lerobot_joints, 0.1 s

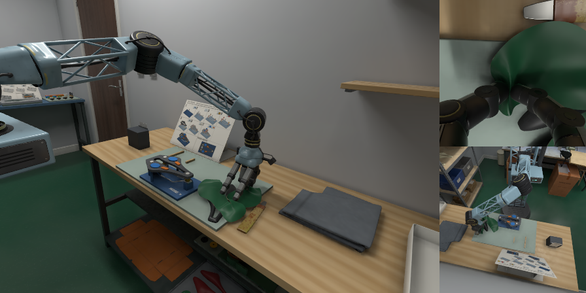R joints -2 78 -58 82 71 61 116, 718 -397 37, -1 0 -100, -99 13 1, 0, tips 0 -17 177, 30 124 158, 0 6 176, -30 125 157. Torso joints 583. Base. Camera -36 -726 514, 79 50 -36, 55 -84 4
{"j1.pos": -1.7, "j2.pos": 77.9, "j3.pos": -57.9, "j4.pos": 82.1, "j5.pos": 71.0, "j6.pos": 61.3, "j7.pos": 115.8, "grip.pos": 0, "thumb_x.pos": 0.0, "thumb_y.pos": -16.6, "thumb_z.pos": 176.6, "index_x.pos": 30.3, "index_y.pos": 124.0, "index_z.pos": 157.7, "middle_x.pos": 0.0, "middle_y.pos": 6.4, "middle_z.pos": 175.8, "ring_x.pos": -30.3, "ring_y.pos": 124.6, "ring_z.pos": 157.1, "t1.pos": 583.4, "forward.pos": 0.0, "left.pos": 0.0, "turn_left.pos": 0.0}

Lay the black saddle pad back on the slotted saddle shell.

{"j1.pos": -1.7, "j2.pos": 78.0, "j3.pos": -57.9, "j4.pos": 81.9, "j5.pos": 70.6, "j6.pos": 61.6, "j7.pos": 115.9, "grip.pos": 0, "thumb_x.pos": 0.0, "thumb_y.pos": -8.5, "thumb_z.pos": 174.1, "index_x.pos": 30.3, "index_y.pos": 125.3, "index_z.pos": 156.5, "middle_x.pos": 0.0, "middle_y.pos": -3.8, "middle_z.pos": 170.2, "ring_x.pos": -30.3, "ring_y.pos": 123.7, "ring_z.pos": 157.6, "t1.pos": 583.3, "forward.pos": 0.0, "left.pos": 0.0, "turn_left.pos": 0.0}
